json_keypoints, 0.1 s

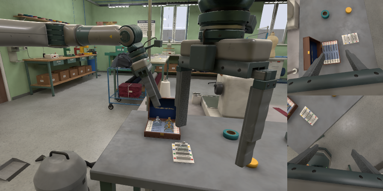R 666 -282 206, 0 0 -100, 0 -100 0, 128. L 783 56 157, 32 -24 -92, -61 -80 0, 80. Camera 431 -465 364, 47 84 -29, 87 -48 1
{"right": {"points": [666.1, -282.1, 325.9, 666.0, -208.0, 206.0, 665.8, -356.0, 205.9]}, "left": {"points": [744.7, 85.4, 266.6, 752.7, 16.4, 156.6, 813.5, 96.2, 156.7]}}

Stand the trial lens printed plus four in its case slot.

{"done": true}
